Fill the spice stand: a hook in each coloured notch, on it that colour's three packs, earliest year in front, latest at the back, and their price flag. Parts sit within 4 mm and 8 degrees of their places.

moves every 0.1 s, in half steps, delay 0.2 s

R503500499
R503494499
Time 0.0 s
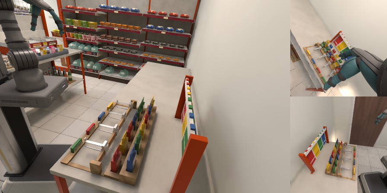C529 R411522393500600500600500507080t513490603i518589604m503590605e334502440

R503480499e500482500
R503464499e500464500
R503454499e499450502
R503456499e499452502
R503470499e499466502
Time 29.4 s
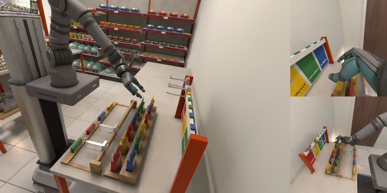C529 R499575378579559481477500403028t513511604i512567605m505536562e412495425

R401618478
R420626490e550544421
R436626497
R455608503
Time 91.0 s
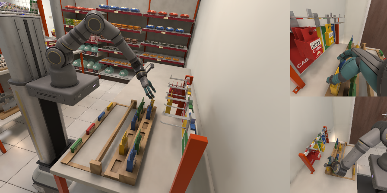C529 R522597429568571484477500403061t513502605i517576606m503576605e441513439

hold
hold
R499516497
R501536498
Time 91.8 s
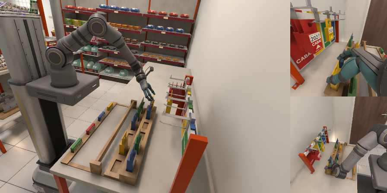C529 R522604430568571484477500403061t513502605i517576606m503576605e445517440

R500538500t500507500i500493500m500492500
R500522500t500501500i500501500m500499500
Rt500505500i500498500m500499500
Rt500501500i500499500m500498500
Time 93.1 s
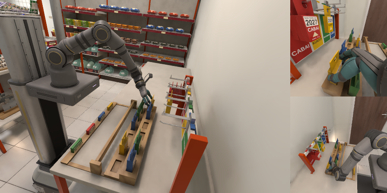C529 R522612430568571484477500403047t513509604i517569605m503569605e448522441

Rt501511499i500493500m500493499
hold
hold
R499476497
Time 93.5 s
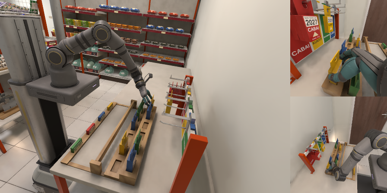C529 R522612430568571484477500403045t513510604i518568605m503568605e448522441

R500450496
R500412496
R500384496
R502364490
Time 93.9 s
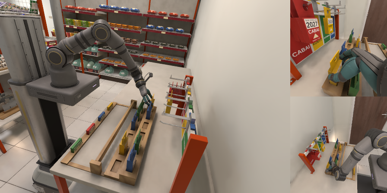C529 R522609430568571484477500403045t513510604i518568605m503567605e446519440

R503358477
R504382443
R506416403
R506454370
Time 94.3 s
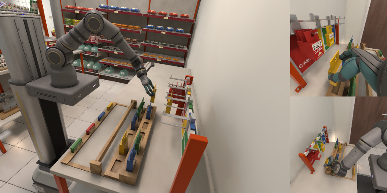C529 R523588428568571484477500403045t513510604i518568605m503567605e436508438

R507478353
R508492350
R511496358
R523498388
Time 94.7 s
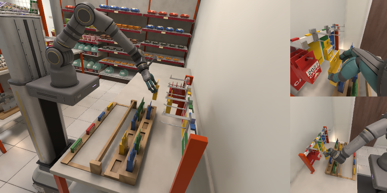C529 R523581410568571484477500403045t513510604i518568605m503567605e432505431

R530498422
R527500457
R517500479
hold
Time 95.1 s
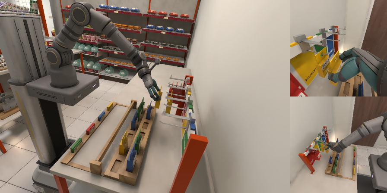C529 R526580393568571484477500403045t513510604i518568605m503567605e433507427

hold
hold
R514500497499498497500
R528500494t499512499m501495499
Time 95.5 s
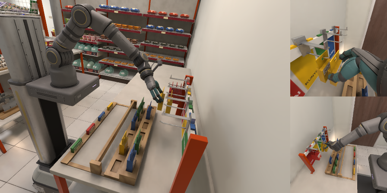C529 R528581391568571484477500403045t513510604i518568605m503567605e434507426

R540502493
R544506492
R540508493
R535508493
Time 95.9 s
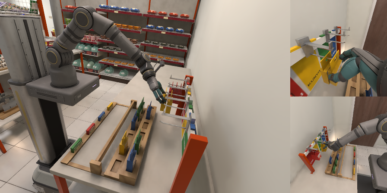C529 R533581390569571484478500403045t512510604i518567605m504568605e437510426

hold
R512502496
Rt502512499
hold
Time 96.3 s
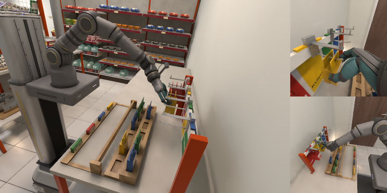C529 R537582389569571484478500403045t512510604i518567605m504568605e440513425

hold
hold
Rt500509499i500495499m500496499
R501500498t500503500i500498500m500499500
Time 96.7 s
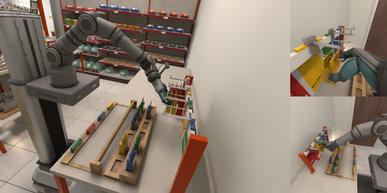C529 R537582389569570484478500402045t513510605i518568605m504568605e440514425

Rt500499500i500501500m500501500
Rt500499500i500502500m500501500
Rt500498500i500502500m500502500
R498500499t500498500i500502500m500503500
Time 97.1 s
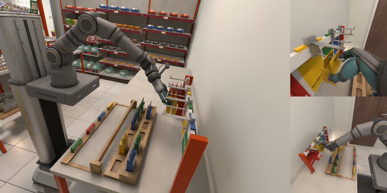C529 R538582389569570484478500402048t513508605i518569605m504569605e440514425

Rt500495500i500505500m500506500
Rt500495500i500506500m500506500
Ri500505500m500505500
hold
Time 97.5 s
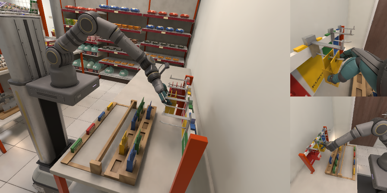C529 R537582389569570484478500402057t513504605i518574605m504574605e440514425

hold
hold
R480494502
R456486506
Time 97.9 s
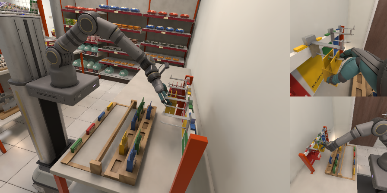C529 R537582389569570484478500402061t513502605i518576605m504577605e440514425

R428482501
R410484488
R402500459
R401514431
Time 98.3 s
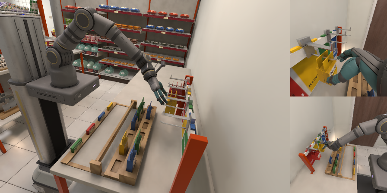C529 R529580390569570484478500402061t513502605i518576605m504577605e434507426

R402528407
R405532396501502503500
R406536392
R406538394
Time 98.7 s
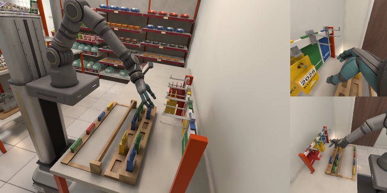C529 R513583378569570484478500402061t513502605i518576605m504577605e426502425

R407544396
R411552402
R420570421e500516448
R434584445e511528442
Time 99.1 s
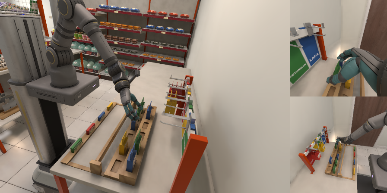C529 R499589362569571484477500403061t513502605i518576605m504577605e423501420

R455582468
R473570487
R486544496
hold
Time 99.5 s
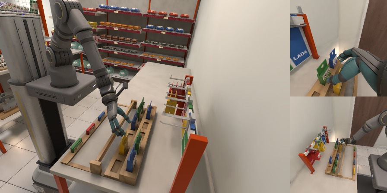C529 R490601356569571484477500403061t513502605i518576605m504577605e424506412

hold
R500502500
hold
hold
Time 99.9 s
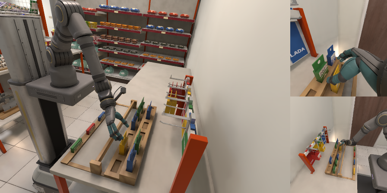C529 R489604356569571484477500403061t513502605i518576605m504577605e425507410

R500518500
R500538500
R502562501
R502574501
R502572501
